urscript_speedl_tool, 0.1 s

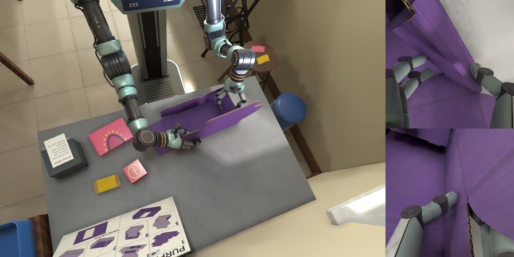R 104 847 255, 87 44 21, 39 -37 -84, 0, tips 0 3 139, 12 21 146, -12 11 145. L 255 830 405, -1 91 -41, 99 -6 -15, 59, tips 0 38 145, 12 -42 146, -12 -33 147. Base. Camera 895, 10 94 33, 99 -11 0

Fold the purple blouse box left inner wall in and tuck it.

speedl(in_tool([0.000, 0.000, 0.000, 0.00, 0.00, 0.00]), a=5) # right
rq_move(255) # right
set_thumb([0.000, 0.000, 0.000]) # right
set_index([0.000, 0.000, 0.000]) # right
set_middle([0.000, 0.000, 0.000]) # right
speedl(in_tool([-0.005, 0.029, 0.013, -0.48, 0.00, 1.07]), a=5) # left
rq_move(158) # left
set_thumb([0.000, -0.010, 0.000]) # left
set_index([0.000, 0.000, 0.000]) # left
set_middle([0.000, 0.010, -0.005]) # left
set_base([0.000, 0.000, 0.00])
